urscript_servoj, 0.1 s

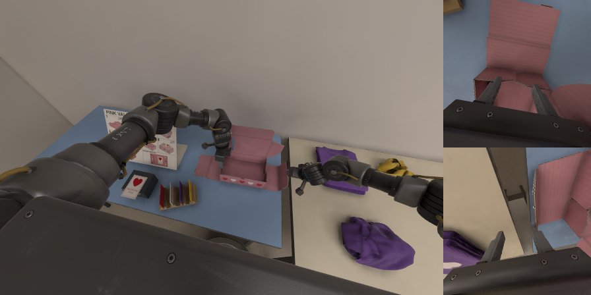R joints 63 40 -99 93 -39 -38 126, 566 -269 70, 46 4 -89, -1 100 4, 53. L joints 77 9 -112 67 -61 -3 58, 557 112 80, 1 -4 -100, 100 -2 1, 63. Torso joints 825. Base. Camera 117 16 774, 60 14 -79, 23 -97 0
servoj([1.1025, 0.7009, -1.7353, 1.6179, -0.6760, -0.6719, 2.2066]) # right
rq_move(131) # right
servoj([1.3362, 0.1599, -1.9551, 1.1732, -1.0568, -0.0461, 1.0179]) # left
rq_move(109) # left
set_torso([0.825])
set_base([0.000, 0.000, 0.0000])

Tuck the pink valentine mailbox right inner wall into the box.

servoj([1.0750, 0.7110, -1.6950, 1.6578, -0.5868, -0.6275, 2.1921]) # right
rq_move(93) # right
servoj([1.3169, 0.1454, -1.9670, 1.1309, -1.0454, -0.0306, 0.9942]) # left
rq_move(107) # left
set_torso([0.824])
set_base([0.000, 0.000, -0.0002])
